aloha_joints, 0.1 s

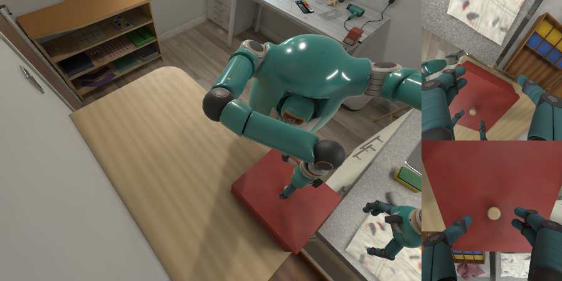R joints 105 37 -74 92 -81 91 110, 443 -6 150, 5 0 -100, -84 54 -4, 72, tips 0 -44 145, 12 47 147, -12 43 147. L joints 117 55 -97 74 -63 90 32, 534 198 214, -1 1 -100, 99 -13 -1, 91, tips 0 55 145, 12 -53 147, -12 -53 147. Torso joints 485. Base. Camera 692 -230 799, -48 -11 -87, -24 97 1
[2.045, 0.961, -1.687, 1.287, -1.103, 1.565, 0.561, 0.72, 0.000, 0.055, 0.145, 0.012, -0.053, 0.147, -0.012, -0.053, 0.147, 1.829, 0.648, -1.291, 1.604, -1.406, 1.591, 1.919, 0.57, 0.000, -0.044, 0.145, 0.012, 0.047, 0.147, -0.012, 0.043, 0.147, 0.485, 0.000, 0.000, 0.000]

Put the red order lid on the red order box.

[2.044, 0.960, -1.688, 1.287, -1.103, 1.565, 0.561, 0.72, 0.000, 0.054, 0.145, 0.012, -0.053, 0.147, -0.012, -0.053, 0.147, 1.853, 0.671, -1.273, 1.622, -1.369, 1.625, 1.936, 0.55, 0.000, -0.044, 0.146, 0.012, 0.043, 0.146, -0.012, 0.043, 0.147, 0.485, 0.000, 0.000, 0.000]
